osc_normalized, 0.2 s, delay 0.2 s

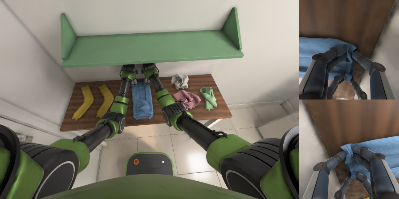R 720 26 820, -1 7 -100, -100 -5 0, 12, tips 0 -14 145, 12 15 146, -12 15 146. L 707 123 820, 0 -7 -100, 99 12 0, 13, tips 0 15 145, 12 -15 146, -12 -14 146. Base. Camera 103 1 1541, 52 0 -85, 0 -100 0

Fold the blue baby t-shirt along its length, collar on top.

[-0.023, -0.002, 0.006, 0.000, 0.000, 0.000, 1.00, 0.000, 0.016, 0.000, 0.000, -0.014, 0.005, 0.000, -0.009, 0.005, -0.017, -0.002, 0.000, 0.000, 0.000, 0.000, 0.98, 0.000, -0.016, 0.000, 0.000, 0.016, 0.001, 0.000, 0.008, 0.005, 0.000, 0.000, 0.000]
